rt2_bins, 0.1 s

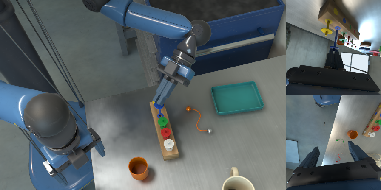R 569 -58 1070, 0 0 -100, 0 100 0, 94. L 508 229 973, 15 -85 -51, 98 18 0, 5. Base. Camera 914 -74 1728, -49 30 -82, 64 76 -10

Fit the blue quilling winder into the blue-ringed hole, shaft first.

0 128 128 128 128 128 128 0 128 128 126 128 128 128 255 128 128 128
